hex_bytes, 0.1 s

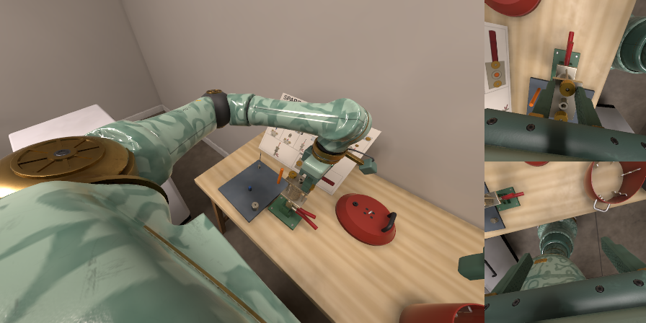R 278 192 -14, 0 100 0, 70 0 -71, 110. L 196 393 263, 1 100 0, -74 0 -67, 33. Base. Camera 621, 0 75 66, 100 0 0

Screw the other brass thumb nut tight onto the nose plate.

800800800800800800000800800800800800800ACE800800800
